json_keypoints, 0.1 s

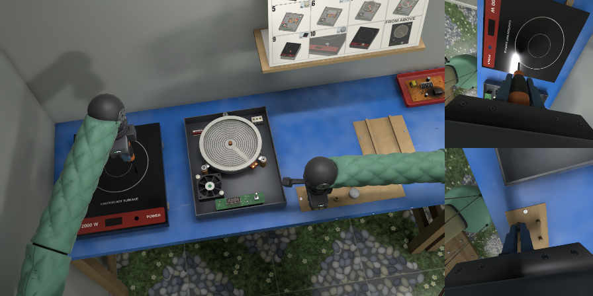R 561 -26 29, 0 -1 -100, 99 -12 0, 8. L 772 468 247, 0 0 -100, 99 -12 0, 29. Base. Camera 105 317 1415, 46 -8 -89, -26 -96 -5
{"right": {"points": [561.0, -25.4, 149.3, 547.2, -24.6, 29.3, 574.9, -28.0, 29.4]}, "left": {"points": [771.9, 468.5, 366.5, 795.8, 465.4, 246.4, 747.4, 471.5, 246.6]}, "base": [0.0, 0.0, 0.000]}

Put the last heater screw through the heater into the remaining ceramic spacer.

{"right": {"points": [562.9, -23.8, 173.5, 550.1, -23.1, 53.5, 575.5, -26.4, 53.5]}, "left": {"points": [771.9, 468.5, 366.7, 781.6, 467.3, 246.7, 761.7, 469.7, 246.8]}}
